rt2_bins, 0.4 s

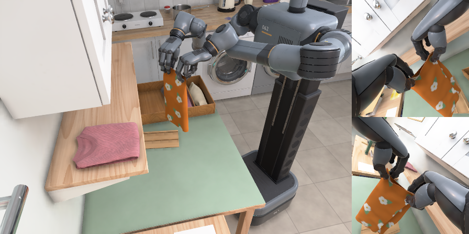R 568 -141 1192, 29 18 -94, 82 46 34, 0, tips 18 42 121, 25 58 124, 6 58 123, -14 43 57. L 548 -52 1192, 33 -5 -94, -94 10 -34, 0, tips 17 -41 122, 24 -57 124, 6 -56 123, -14 -43 56. Base. Camera 956 689 1699, -34 -69 -64, -88 47 -5

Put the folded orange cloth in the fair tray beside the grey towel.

0 128 128 128 128 128 128 254 128 128 128 128 128 128 128 128 128 128 128 128 128 128 128 128 128 128 255 128 128 128 128 128 128 128 128 128 128 128 128 128 128 117
